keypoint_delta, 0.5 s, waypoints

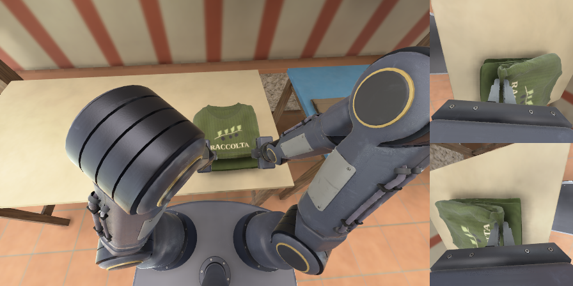R 167 625 325, -11 90 42, 6 42 -90, 7. L -34 624 312, 5 90 43, -6 -42 90, 8. Base. Camera 732, 0 86 52, 100 0 0

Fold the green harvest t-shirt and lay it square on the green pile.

R492520486518503496518499504 L506519487485504495485500503 B500500500
